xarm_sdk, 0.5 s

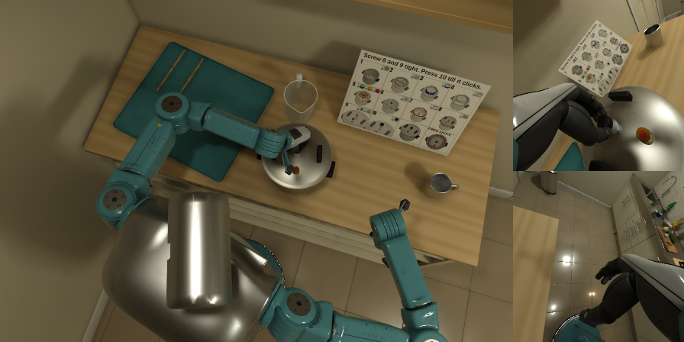R 330 -382 237, 14 27 -95, -41 -86 -30, 66, tips 15 7 124, 21 88 125, 4 88 125. L 484 -23 219, 0 0 -100, -95 30 0, 20, tips 16 -26 124, 24 -62 125, 7 -61 125. Base. Camera 60 -190 1395, 23 19 -95, 51 -86 -5
right.set_servo_cartesian([329.6, -381.9, 237.5, -162.4, -0.4, -25.6])
right.set_gripper_position(586)
right.move_thumb(14.8, 6.5, 123.9)
right.move_index(21.3, 87.5, 125.3)
right.move_middle(3.9, 87.8, 125.4)
left.set_servo_cartesian([484.2, -23.4, 218.7, -179.7, 0.1, -107.3])
left.set_gripper_position(181)
left.move_thumb(15.5, -26.1, 124.4)
left.move_index(23.7, -61.7, 125.4)
left.move_middle(6.6, -61.2, 125.3)
base.move(0.0, 0.0, 0.0)

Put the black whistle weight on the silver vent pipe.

right.set_servo_cartesian([329.9, -381.8, 237.4, -162.5, -0.4, -25.6])
right.set_gripper_position(584)
right.move_thumb(14.2, 5.9, 123.9)
right.move_index(21.3, 87.3, 125.3)
right.move_middle(3.9, 87.6, 125.3)
left.set_servo_cartesian([485.0, -22.8, 209.3, -179.7, 0.2, -107.3])
left.set_gripper_position(48)
left.move_thumb(19.5, -65.1, 107.4)
left.move_index(20.7, -43.7, 118.4)
left.move_middle(4.6, -40.2, 114.3)
